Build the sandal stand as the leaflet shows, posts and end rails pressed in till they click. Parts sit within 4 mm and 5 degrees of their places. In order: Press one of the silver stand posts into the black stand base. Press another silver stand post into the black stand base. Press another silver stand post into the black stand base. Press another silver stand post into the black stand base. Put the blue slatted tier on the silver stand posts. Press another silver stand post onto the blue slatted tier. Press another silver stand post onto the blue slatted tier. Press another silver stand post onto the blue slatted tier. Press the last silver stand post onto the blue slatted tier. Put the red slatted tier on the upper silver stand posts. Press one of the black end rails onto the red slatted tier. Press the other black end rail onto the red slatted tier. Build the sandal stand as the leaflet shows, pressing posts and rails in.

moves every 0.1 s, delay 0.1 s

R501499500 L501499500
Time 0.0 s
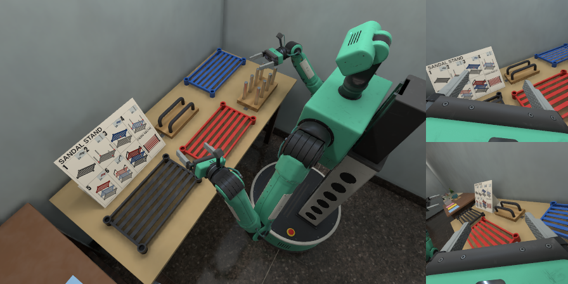C555 R551697514407515466470524592110e663759522 L479686375440519578578536552110e545762328

R501498500 L501498500
R501494499e500495500 L501494500e500495500
R501488499e500489499 L501488499e501489501
R501483500e500484499 L502483499e501484501
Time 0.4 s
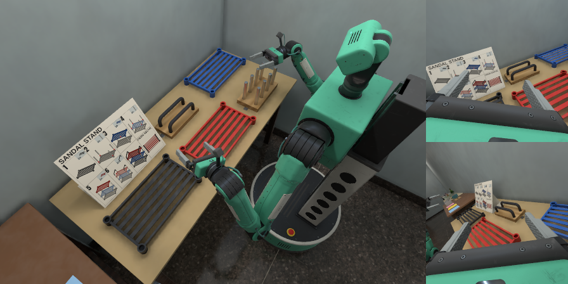C555 R551696514407515466470524592110e663758522 L479684375440519578578535552110e544761328

R501480500e500481500 L502480500e500481500
R501476500e498478502 L501476500e497477498
R501473500e497477504 L501473500e494475497
R501475500e498478502 L501475499e496477498
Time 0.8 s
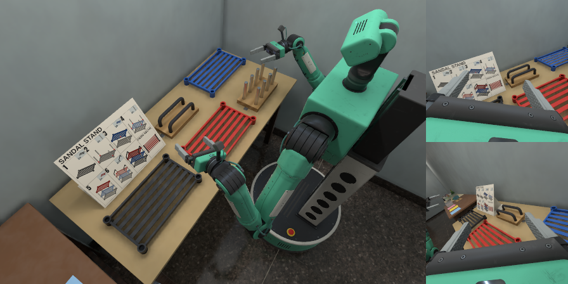C555 R551686514407515466470524592110e662749522 L479674375440519578578535552110e544753327

R502479499e500480500 L501479499e500480500
R502479499e500480499 L501479500e500480500
R501479500e500480500 L501478500e500479500
R501480500e500480499 L501479500e501480501
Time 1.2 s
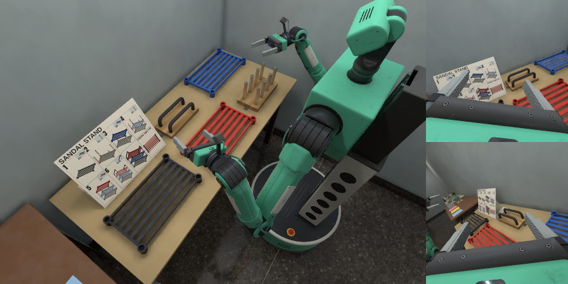C555 R551676514407515466470524592110e662740523 L479665375440519578578536552110e543743327

R501480500e500480500 L501479499e501480501
R501478499e499479501 L502478500e499479500
R501479499e500479500 L502479500e500480500
R501479500e500480500 L501479500e500480500
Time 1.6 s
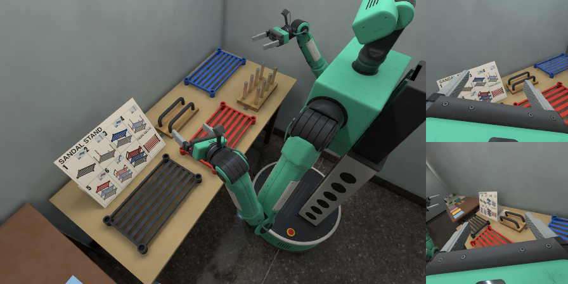C555 R551667514407515466470524592110e662731523 L479656375440519578578536552110e543734327

R501480500e500480499 L501480499e501480501
R501479500e500480499 L501479499e501480501
R502478500e500479500 L501478500e500479500
R502478500e500479500 L501478500e500479500
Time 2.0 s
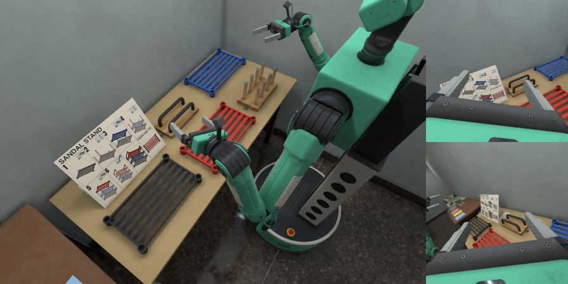C555 R551659514407515466470524592110e662722523 L479647375440519578578535552110e543725327

R501478499e499479500 L502477500e499479500
R501479499e500480500 L502479499e500480501
R501479500e500480500 L501479499e500480500
R501479500e500480499 L501479500e501480500
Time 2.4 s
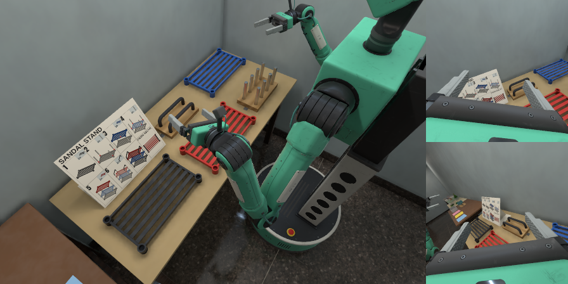C555 R551649514407515466470524592110e662713523 L479638375440519578578535552110e543716327

R501482500e502481497 L501482500e504481502
R502487500e504484496 L502487500e507486504
R502492500e502491497 L502492500e504492503
hold
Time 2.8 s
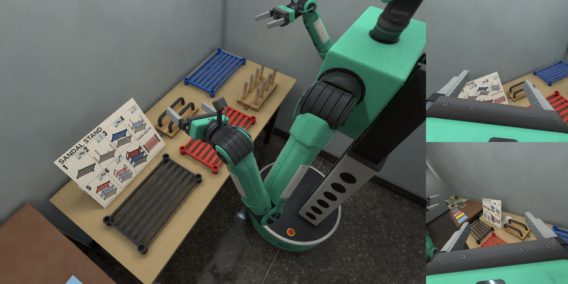C555 R551643514407515466470524592110e663704522 L479631375440519577578536552110e545708328

hold
hold
L501498499
hold
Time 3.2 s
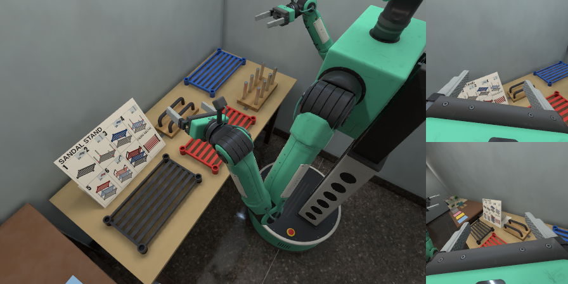C555 R551643514407515466470524592110e663704522 L479631375440519578578536552110e545708328

hold
L501499502
L500499506501501500500
L499499510501502499500
L499500514501503498500
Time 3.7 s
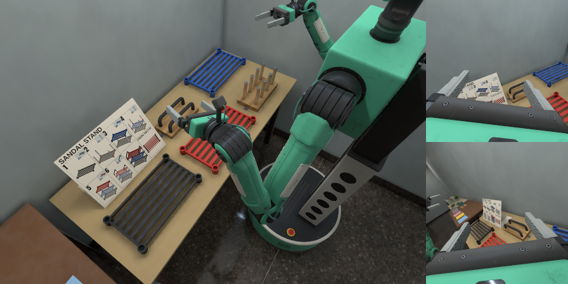C555 R551643514407515466470524592110e663704522 L479631377441518578578535551110e544708328

R501499499 L498501519502505498500
L498501525502506498500
L498501530502506497500e488500512
L499501534503506496500
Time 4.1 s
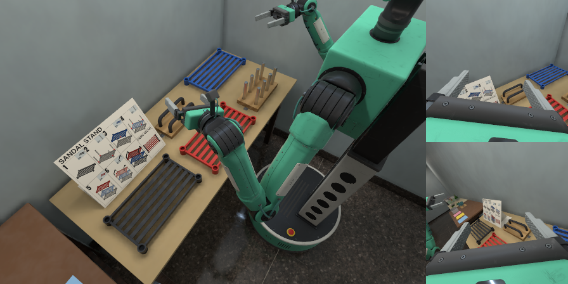C555 R551643514407515466470524592110e663704522 L477632386447519583583531546110e542707330

L501502539503508496500
L503503543502509496500
L505503547502509496500
L507503551501510495500
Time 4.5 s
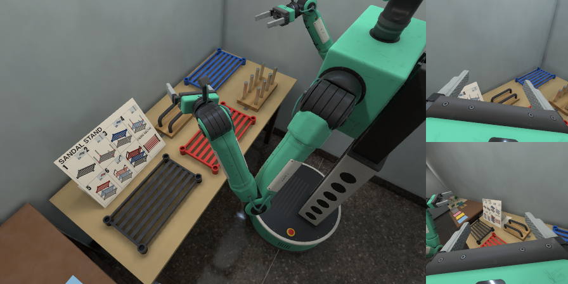C555 R551643514407515466470524592110e663704522 L477634404459519589590523537110e536707336

L511504554501510495500
L515505555500510496500e483496516
L519506558500511496500e482495516
L523508559499512495500e482494517
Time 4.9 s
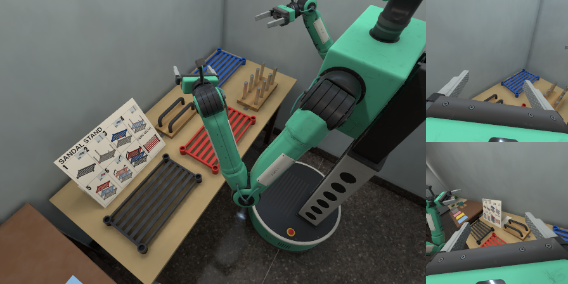C555 R551643514407515466470524592110e663704522 L481637428474520594596516523110e529706343

L528510558498512495500e482493518
L532511557497512496500e482492518
L536514555496511497500e483491518
L540517553496511497500e483491517
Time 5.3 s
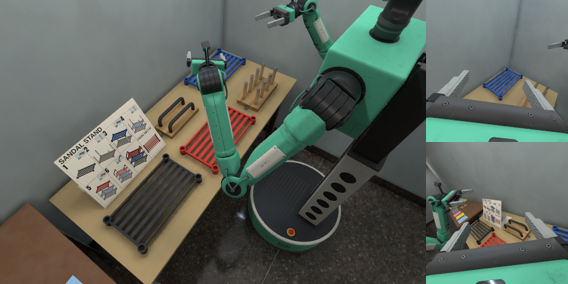C555 R551643514407515466470524592110e663704522 L493642454492525597599509506110e521703350

L543519549495511497500e484491517
L544522545494511498500e484490517
L545525540494510499500e485489516
L546528535493510499500e485489514
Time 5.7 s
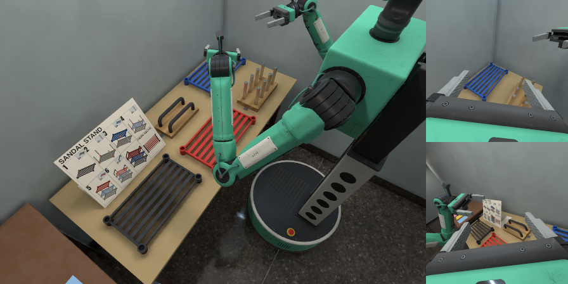C555 R551643514407515466470524592110e663704522 L510651475509533594599505489110e514699358

L546529529493509500500e485488514
L544531524493509500500e486488513
L542532519493508501500e487489512
L539533515493507501500e488488511
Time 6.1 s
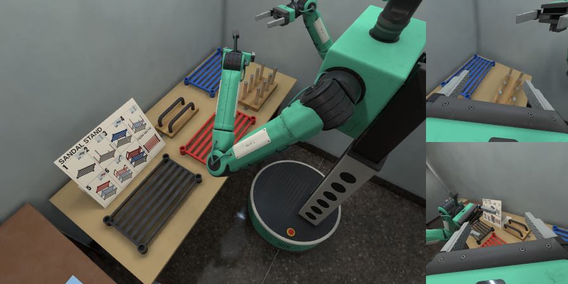C555 R551643514407515466470524592110e663704522 L529665488521542588597502476110e508694364

L536533510493507501500e489489510
L532532506493507502500e490489509
L528530503494506502500e491490508
L524528501494505501500e492490507
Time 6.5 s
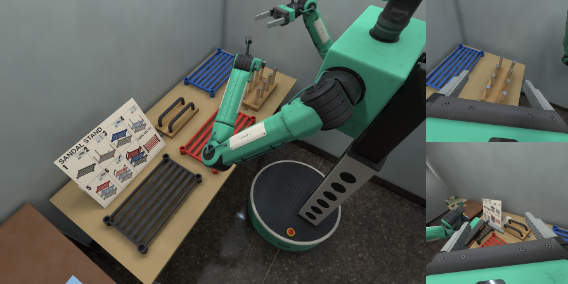C555 R551643514407515466470524592110e663704522 L544679493528551581594501466110e504689369

L522526499495504501500e493491506
L518522497496503502500e494492505
L514519497496503502500e495494505
L512516497497503501500e496495504
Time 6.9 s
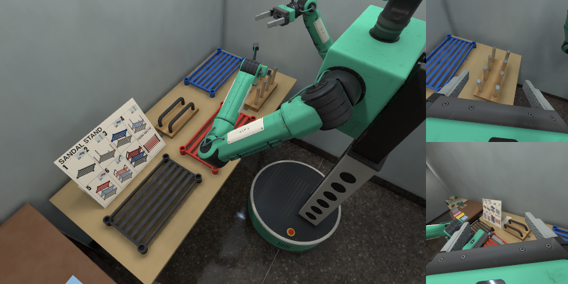C555 R551643514407515466470524592110e663704522 L553690493531558575592501461110e501686371

L508511497498502501500e497496503
L505507497498501500500e498497502
L503503498e499498502
hold
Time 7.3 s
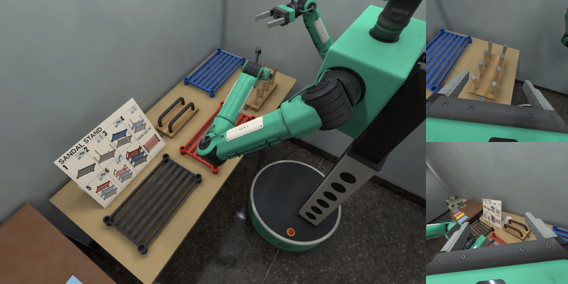C555 R551643514407515466470524592110e663704522 L556695492533560573591500459110e499684372

hold
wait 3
L501498498
hold
hold
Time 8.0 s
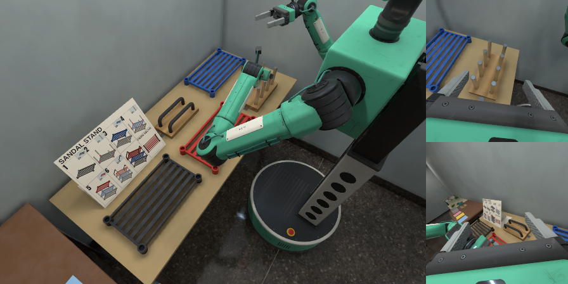C555 R551643514407515466470524592110e663704522 L556695492533560573591500459110e499684372

hold
L501509499500500501460
L501521499500500501460
L501533499500500500460
